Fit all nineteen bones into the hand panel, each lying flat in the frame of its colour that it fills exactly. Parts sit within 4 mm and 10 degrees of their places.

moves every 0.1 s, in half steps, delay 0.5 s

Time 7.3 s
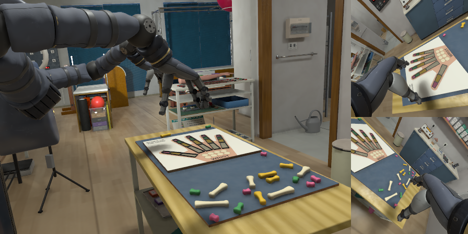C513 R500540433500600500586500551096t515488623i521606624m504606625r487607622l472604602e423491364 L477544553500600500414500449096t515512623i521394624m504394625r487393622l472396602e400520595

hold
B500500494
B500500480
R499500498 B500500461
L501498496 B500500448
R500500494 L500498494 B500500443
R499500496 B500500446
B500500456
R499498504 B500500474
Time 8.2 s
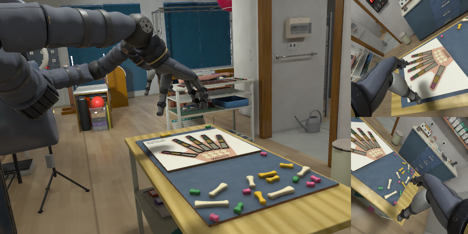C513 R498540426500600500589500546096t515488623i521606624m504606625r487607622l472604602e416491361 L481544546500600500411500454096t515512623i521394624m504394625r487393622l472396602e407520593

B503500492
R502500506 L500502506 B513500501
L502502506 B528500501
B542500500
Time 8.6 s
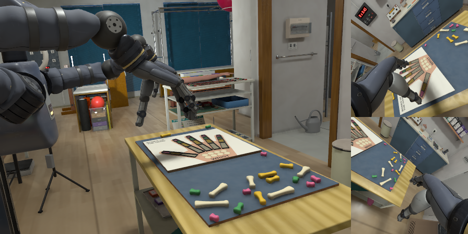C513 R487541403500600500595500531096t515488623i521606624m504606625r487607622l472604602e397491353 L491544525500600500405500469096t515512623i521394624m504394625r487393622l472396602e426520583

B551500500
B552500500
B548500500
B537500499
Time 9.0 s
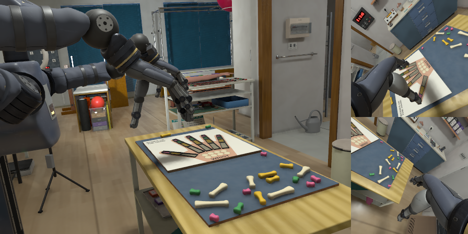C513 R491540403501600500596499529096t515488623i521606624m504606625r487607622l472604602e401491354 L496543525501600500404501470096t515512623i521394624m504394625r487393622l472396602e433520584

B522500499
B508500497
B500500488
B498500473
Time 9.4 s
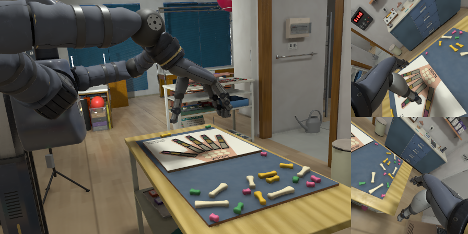C513 R514541410500600500596500529096t515488623i521606624m504606625r487607622l472604602e422491361 L519545532500600500404500470096t515512623i521394624m504394625r487393622l472396602e454520591

R497498497 L499500498 B499500457
L505502496 B500500445
R501502498 B501500436
L499498496 B501500432
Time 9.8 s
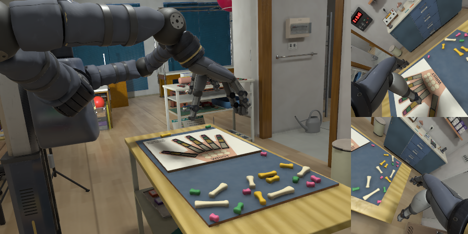C513 R518541410500600500596500528096t515488623i521606624m504606625r487607622l472604602e426491362 L525544532500600500404500472096t515512623i521394624m504394625r487393622l472396602e461520591

B500500432
B499500437
B500500445
B500500456
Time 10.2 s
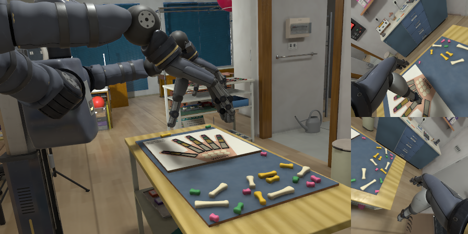C513 R504541391500600500599500512096t515488623i521606624m504606625r487607622l472604602e405491358 L530544509500600500401500487096t515512623i521394624m504394625r487393622l472396602e477520579

L501502504 B500500469
B500500485
R503498503 L500500506
hold
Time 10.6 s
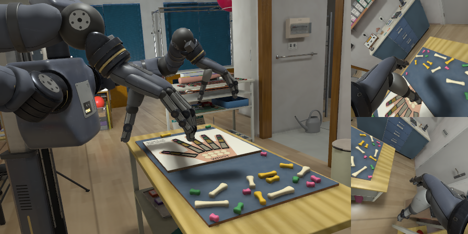C513 R483540370500600500600500493096t515488623i521606624m504606625r487607622l472604602e380491358 L532544482500600500400500507096t515512623i521394624m504394625r487393622l472396602e493520560

hold
hold
hold
R500502500 L500502500
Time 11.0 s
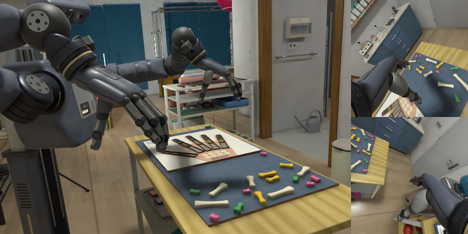C513 R476540365500600500599500487096t515488623i521606624m504606625r487607622l472604602e372491359 L531544474500600500401500513096t515512623i521394624m504394625r487393622l472396602e498520554

R501512502e500512500 L501512502e500512500
R501528502e500530500 L501528502e500528500
R500542500e500542500 L500542500e500542500
R499550498e500544500 L499550498e500548500
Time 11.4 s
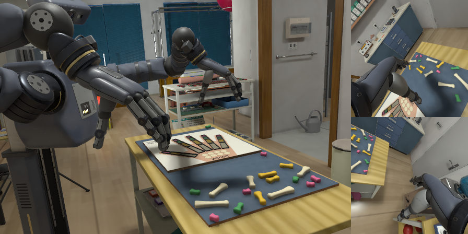C513 R477540366500600500599500487096t515488623i521606624m504606625r487607622l472604602e373491359 L531544474500600500401500513096t515512623i521394624m504394625r487393622l472396602e497520555

R500550500e500544500 L500550500e500548500
R500546500e500544500 L500546500e500544500
R499538502e500542500 L500538500e500540500
R498522501e498534501 L500524500e499530498
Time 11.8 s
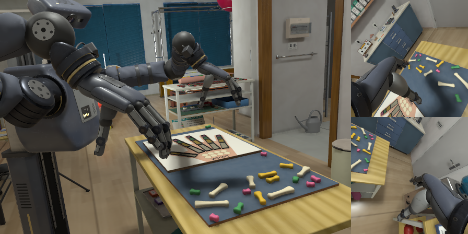C513 R477546366500600500599500487096t515488623i521606624m504606625r487607622l472604602e373497359 L531550475500600500401500513096t515512623i521394624m504394625r487393622l472396602e497526555

hold
R500500500
hold
hold
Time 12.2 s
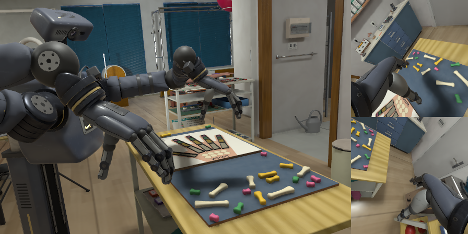C513 R477557366500600500599500487096t515488623i521606624m504606625r487607622l472604602e373507359 L531561474500600500401500513096t515512623i521394624m504394625r487393622l472396602e497536555

hold
hold
Li499500500m500513500r500505501
Li497500500m500539491r500528499l501515506
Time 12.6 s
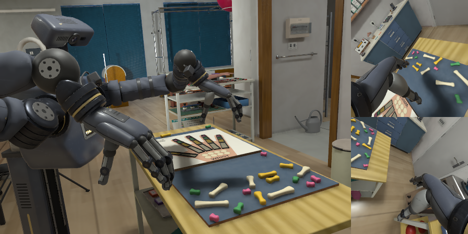C513 R477557366500600500599500487096t515488623i521606624m504606625r487607622l472604602e373508359 L531561474500600500401500513096t515512623i521394624m504394625r487393622l472396602e497537555

Li495500500m501556468r501560477l505546502
Li495500500m502546454r502559452l507563478
Lm502523460r504534448l506547454
Lr503508467l504519457
Lr500500488l500501478
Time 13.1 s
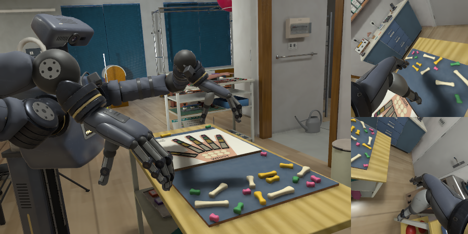C513 R477558366500600500599500487096t515488623i521606624m504606625r487607622l472604602e373508359 L531562474500600500401500513095t515512623i520394624m504410624r487402623l472399604e497537555

Ll501500496
Lm500500499l501500498
Lr500500499
Ll500499498
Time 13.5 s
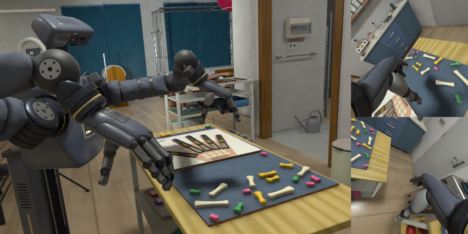C513 R477558366500600500599500487096t515488623i521606624m504606625r487607622l472604602e373509359 L531562474500600500401500513072t515512623i515395624m506456576r490460570l479462567e497537555

hold
L499502498500502500500t500495502i500511502
L496510493502510499500t500488502i500517502
L492522481504522499500t500489501i500516501
L488542466504540499500t500488500i500511500
L481560451506556498500t500491500i500511500
L478572442507570496500t500489500i500512500
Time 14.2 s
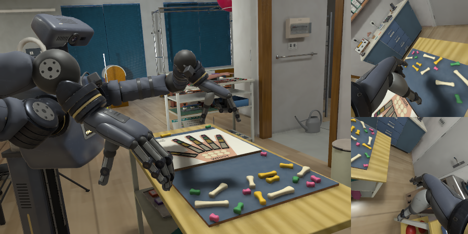C513 R477558366500600500599500487096t515488623i521606624m504606625r487607622l472604602e373509359 L531562474500600500401500513070t515511623i515397624m506456574r490460566l479461560e497537555

L474578435508576493500t500489500i500511500
L471582434506578494500t500490500i500505500e500542481
L471582434506580492500t500490500i500505500e500540479
L474582435503580491500t500491500i500504500e499542475
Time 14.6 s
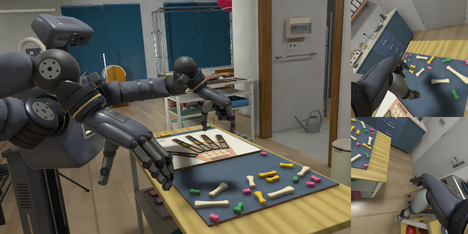C513 R477558366500600500599500487096t515488623i521606624m504606625r487607622l472604602e373509359 L528570467502600504409500541045t515496625i515416626m506456574r490460566l479461560e498543554

L474578437501578491500t500500499i500506499l500500499
L477566444501570491500t500500499i500502500
L480554454500558494500t500499500i500502500
L486540467499540496500t500492499i500505499m500500499r500500499
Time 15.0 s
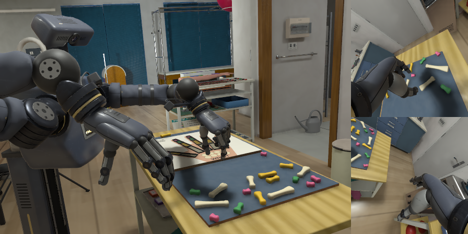C513 R477558366500600500599500487096t515488623i521606624m504606625r487607622l472604602e373509359 L523588453510599507448500585028t515484625i515426626m506456574r490460566l479461560e498552550

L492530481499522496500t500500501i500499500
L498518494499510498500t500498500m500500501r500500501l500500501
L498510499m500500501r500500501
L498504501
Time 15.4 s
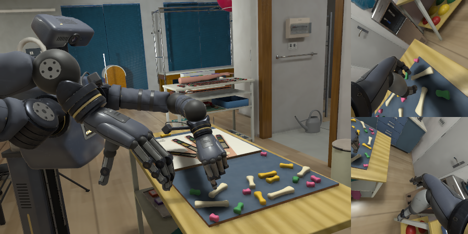C513 R477558366500600500599500487096t515488623i521606624m504606625r487607622l472604602e373509359 L518603440518598501498499600023t515481624i515430625m506456574r490460566l479461559e497560542

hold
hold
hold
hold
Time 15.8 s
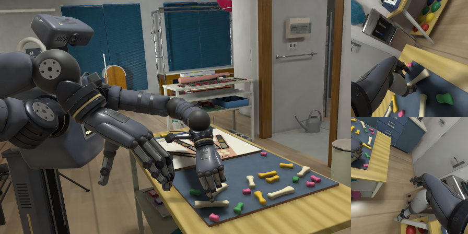C513 R477558366500600500599500487096t515488623i521606624m504606625r487607622l472604602e373509359 L517608438520598498508500600020t515478624i515429625m506456574r490460566l478461560e497563540

L511496509500502500500
L522494516
L527498519499504498500
L524506518
L514508510500502500500
L503508503
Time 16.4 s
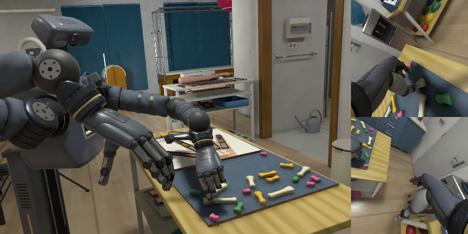C513 R477558366500600500599500487096t515488623i521606624m504606625r487607622l472604602e373509359 L517608439520598498509500600019t515477624i515429625m506456574r490460566l478461560e497563541

hold
hold
L500500500
hold
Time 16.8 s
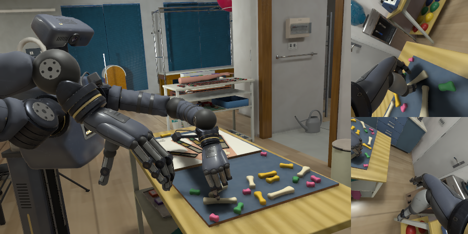C513 R477558366500600500599500487096t515488623i521606624m504606625r487607622l472604602e373509359 L522608442520598498511500599019t515477624i515429625m506456574r490460566l478461560e496563543

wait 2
L504504501500502500500
L509508501
L506514500
L502518499
L500518500
L500512500
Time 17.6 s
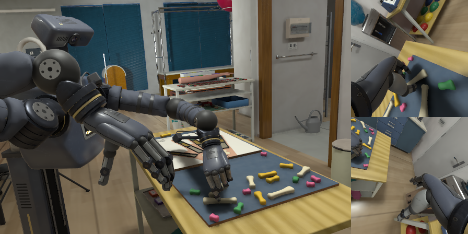C513 R477558366500600500599500487096t515488623i521606624m504606625r487607622l472604602e373509359 L522609442520598498511500599019t515477624i515429625m506456574r490460566l478461560e496564543

L500506500
hold
hold
hold
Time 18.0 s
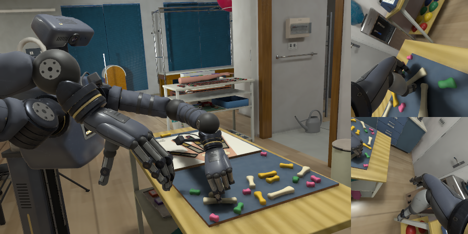C513 R477558366500600500599500487096t515488623i521606624m504606625r487607622l472604602e373509359 L523612442520598498512500599019t515477624i515429625m506456574r490460566l478461560e496566542

Lt500495500i500505500
hold
Li500505500
Lt500496500i500505500
Li500505500
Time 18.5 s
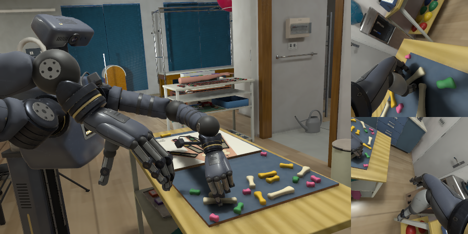C513 R477558366500600500599500487096t515488623i521606624m504606625r487607622l472604602e373509359 L523614442520598498512500599019t515477624i515429625m506456574r490460566l478461560e496566542

Lt499497500i500505500
Lt499497500i500506500
Lt500496500i501506500
Lt500499500
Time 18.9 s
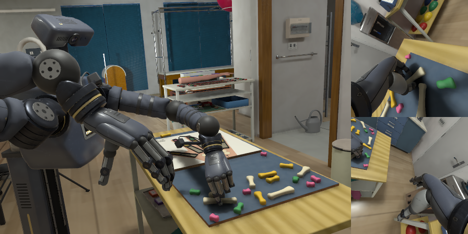C513 R477558366500600500599500487096t515488623i521606624m504606625r487607622l472604602e373509359 L523614442520598498512500599011t515472624i516435626m506456574r490460566l478461560e496566542

Lt501497499i501505498m500500499r500500499l501500499
Lt501492498i501508497m500500497r500500497l501500497
Lt501488496i501511495
L500494500i501510496m500500497r500500497l501500497
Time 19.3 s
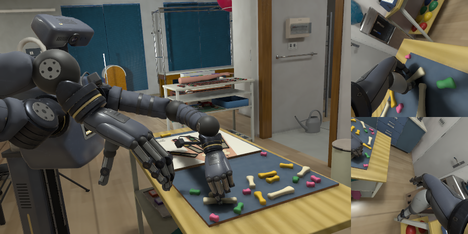C513 R477558366500600500599500487096t515488623i521606624m504606625r487607622l472604602e373509359 L523614442520598498512500599006t515469624i516440626m506456574r490460566l478461560e496566542

L500480500t501487497i502511497m500500497r500500497l501500497
L500464508501496502500t501488497i502511497m500500497r500500497
L498456521501490502500m500500497r500500497l500500498e506470525
L495456544500476500500i502512496m500500497r500500497l500500498
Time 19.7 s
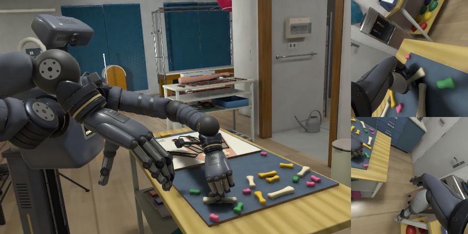C513 R477558366500600500599500487096t515488623i521606624m504606625r487607622l472604602e373509359 L523614442520598498512500599005t515469624i516442625m506456572r490460564l479461558e496566542

L493464571500460500500
L490476597500446500500m500500497r500499498l500499498
L487486615500434500500
L488494623501428502500m500500497r499499498
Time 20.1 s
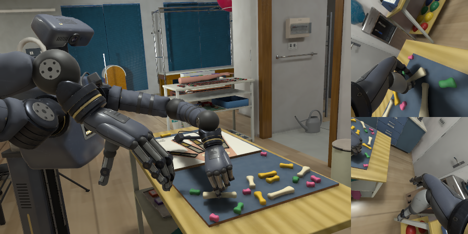C513 R477558366500600500599500487096t515488623i521606624m504606625r487607622l472604602e373509359 L523607444519598499508500600004t515468624i516441626m507456569r491460561l479461555e497562544

L488498625501428502500
L488500625500428500500m500499498r499499499l500499499
L488500625500426500500
L488500625502426501500e462492566
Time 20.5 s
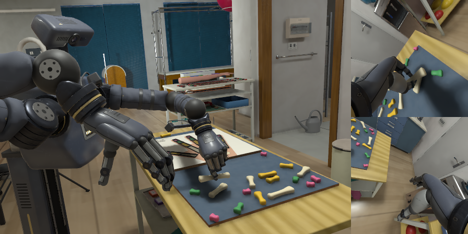C513 R477558366500600500599500487096t515488623i521606624m504606625r487607622l472604602e373509359 L522601464519598506470500595004t515468624i516442626m507456565r491460558l479460552e494559564

L489502627502428501500t502489497r500498499l500499499
L489502627502428501500
L489502627501426502500
L489502627501426502500
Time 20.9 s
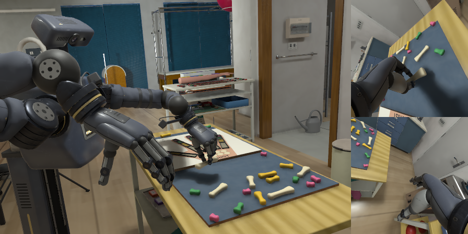C513 R477558366500600500599500487096t515488623i521606624m504606625r487607622l472604602e373509359 L519601492513598514424501565005t515468624i516442626m507455563r490459557l478459551e485560582

L489504627503428503500e454488548
L489506621503432503500e456484541
L490508610502438501500
L493512586502452501500
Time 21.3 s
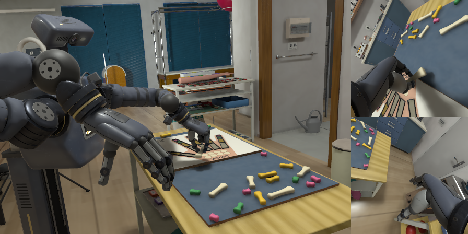C513 R477558366500600500599500487096t515488623i521606624m504606625r487607622l472604602e373509359 L517601520504598518401501515005t515468624i516442626m507455563r490457556l478458551e475558595

L496516556501468502500
L498514528501482502500
L499512511
L501508502
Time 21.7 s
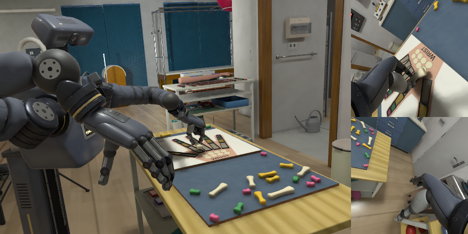C513 R477558366500600500599500487096t515488623i521606624m504606625r487607622l472604602e373508359 L514602547494598518406501465005t515468624i516442626m507455563r490457556l478458551e465556605

hold
hold
hold
hold
